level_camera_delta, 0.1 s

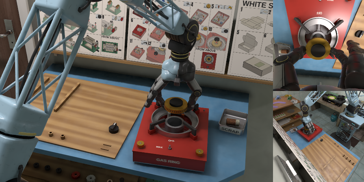R 142 711 1023, -1 100 -1, -98 0 21, 78, tips 0 -53 176, 30 98 175, 0 48 178, -30 98 175. Camera 857, 0 55 84, 100 0 0

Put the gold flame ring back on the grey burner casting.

R499505493500500500485t500517498i500501500m500476496r500500500
